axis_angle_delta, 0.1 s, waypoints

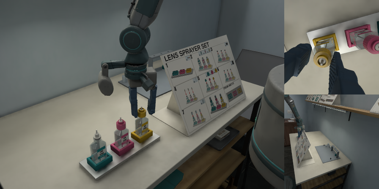R 467 264 114, 0 0 -100, 55 83 0, 37. Base. Camera 3 714 532, 61 -63 -48, -72 -70 -1

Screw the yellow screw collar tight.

position: -1.2 0.4 -0.1; rotation: 0.00 0.01 1.00 40.5
base: 0.1 0.0 0.0
